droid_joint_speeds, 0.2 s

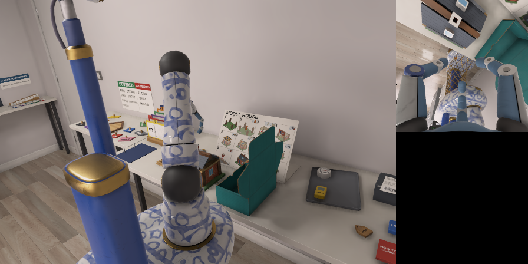R joints -39 28 6 85 -8 73 136, 425 313 1084, 0 -11 -99, 1 -99 11, 60, tips 0 -38 146, 33 19 146, -33 19 146. Torso joints 580. Base. Camera -365 -490 1548, 67 64 -38, 66 -75 -10

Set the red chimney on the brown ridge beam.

done
